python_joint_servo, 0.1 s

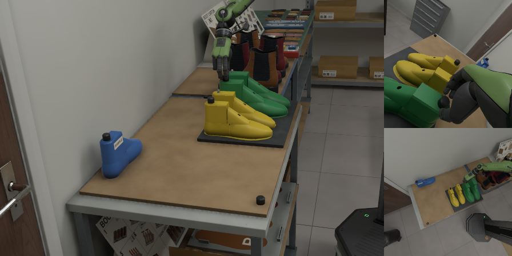R joints -50 110 67 40 90, 460 -558 176, 0 2 -100, 90 43 1, 30, tips 15 24 124, 23 70 125, 6 69 125, -10 40 66. Torso joints 787. Base. Camera 1803 572 746, -65 -64 -41, -68 73 -7
arm.servo_j([-0.869, 1.911, 1.168, 0.697, 1.579])
arm.gripper.move(0.030)
arm.move_thumb(0.015, 0.024, 0.124)
arm.move_index(0.023, 0.070, 0.125)
arm.move_middle(0.006, 0.069, 0.125)
arm.move_ring(-0.010, 0.040, 0.066)
torso.move(0.787)
base.move(0.000, 0.000, 0.000)

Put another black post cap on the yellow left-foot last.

arm.servo_j([-0.867, 1.912, 1.165, 0.703, 1.580])
